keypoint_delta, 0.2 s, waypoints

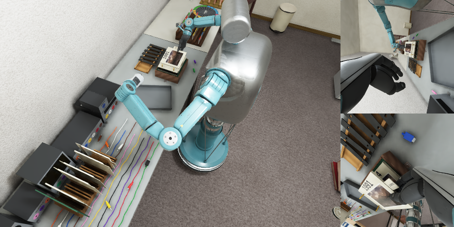R 114 986 1227, -36 7 -93, 3 100 7, 1, tips 16 39 124, 24 54 125, 7 55 125. L -157 809 735, -39 72 57, -66 21 -72, 15, tips 15 -32 124, 23 -62 126, 6 -62 126. Base. Camera 1110, 4 83 55, 100 -5 0

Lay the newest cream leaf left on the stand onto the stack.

R499490499502536502503526505t503516494i498491497m500495498 L500500500t500500500i500500500m500500500
